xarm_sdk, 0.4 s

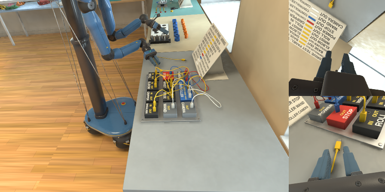R 479 -108 51, 53 -69 -50, -79 -61 0, 30. L 568 149 197, 84 -23 -50, 1 92 -40, 26. Base. Camera 541 -1530 807, -10 79 -60, 99 6 -9
right.set_servo_cartesian([479.5, -107.8, 50.9, 180.0, -59.9, -52.4])
right.set_gripper_position(269)
left.set_servo_cartesian([568.1, 149.3, 196.9, -141.2, 50.1, -148.7])
left.set_gripper_position(233)
base.move(0.0, 0.0, 0.0)

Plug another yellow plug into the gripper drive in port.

right.set_servo_cartesian([495.7, -129.1, 42.2, 179.9, -59.9, -52.4])
left.set_servo_cartesian([568.0, 149.3, 197.0, -141.3, 50.1, -148.8])
